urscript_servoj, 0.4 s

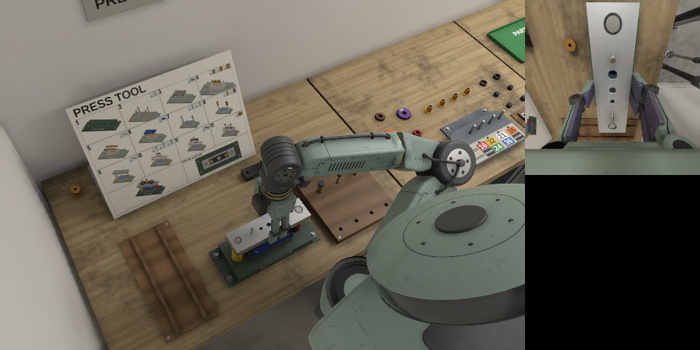R joints 82 108 -57 137 127 -97 -18, 489 -23 975, 0 0 -100, -99 16 0, 54. Torso joints 605. Base. Camera 135 382 1931, 40 -41 -82, -65 -76 6
servoj([1.4284, 1.8910, -0.9876, 2.3934, 2.2137, -1.6908, -0.3087])
rq_move(141)
set_torso([0.605])
set_base([0.000, 0.000, 0.0000])

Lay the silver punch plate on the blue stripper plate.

servoj([1.4338, 1.8853, -1.0141, 2.4168, 2.1924, -1.6687, -0.3104])
rq_move(161)
